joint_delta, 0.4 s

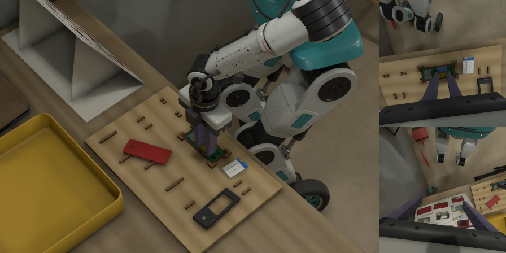R joints 112 19 -78 84 -70 110 -109, 436 -64 1094, 0 0 -100, 0 100 0, 128. L joints -32 129 1 121 106 -44 62, 354 376 814, 0 0 -100, -45 89 0, 24. Torso joints 305. Camera 574 1240 2041, -13 -60 -79, -97 24 -3

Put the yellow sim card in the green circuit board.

L493500502497497504502496
